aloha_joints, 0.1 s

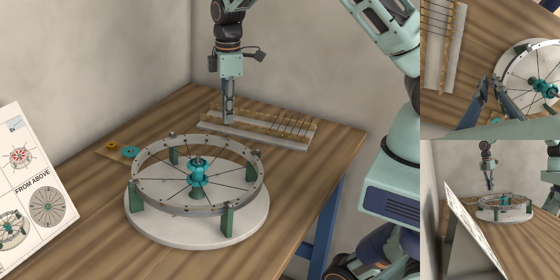R joints -20 41 -38 100 31 54 -71, 511 -59 140, -7 3 -100, -63 77 7, 12. Torso joints 357. Base. Camera -19 967 752, 42 -75 -51, -86 -51 3
[-0.348, 0.720, -0.655, 1.751, 0.543, 0.939, -1.236, 0.09, 0.357, 0.000, 0.000, 0.000]

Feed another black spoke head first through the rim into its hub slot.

[-0.205, 0.678, -0.586, 1.823, 0.484, 0.840, -1.681, 0.09, 0.357, 0.000, 0.000, 0.000]
